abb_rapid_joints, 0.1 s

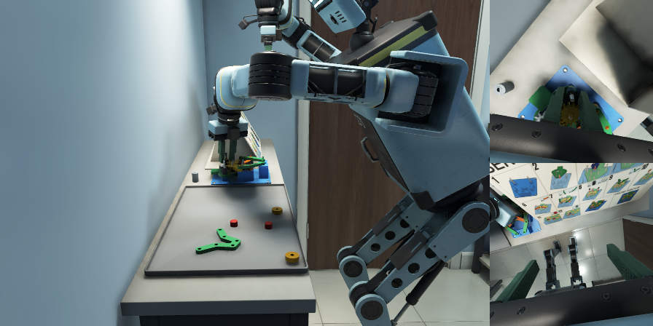R joints 159 40 -88 107 -53 105 -107, 398 -170 1145, 0 0 -100, 0 -100 0, 110. L joints 130 18 -104 93 95 -67 17, 531 10 872, 10 -17 -98, -85 -53 0, 24. Torso joints 355. Base. Camera 406 1185 1181, 6 -96 -27, -100 -5 -3
T_ROB_R: MoveAbsJ [158.7,39.8,-88.1,107.3,-53.4,105.1,-107.0], vmax, fine, tool0;
T_ROB_R: g_MoveTo 110.0;
T_ROB_L: MoveAbsJ [130.1,17.9,-103.9,93.4,95.3,-67.4,16.8], vmax, fine, tool0;
T_ROB_L: g_MoveTo 24.1;
Set_torso [355.2];
Set_base [0.0,0.0,0.0];

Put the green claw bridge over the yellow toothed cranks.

T_ROB_R: MoveAbsJ [158.6,39.8,-88.1,107.3,-53.4,105.0,-107.0], vmax, fine, tool0;
T_ROB_L: MoveAbsJ [132.5,18.0,-103.2,93.3,97.8,-68.8,16.2], vmax, fine, tool0;
Set_base [0.0,-0.1,0.0];
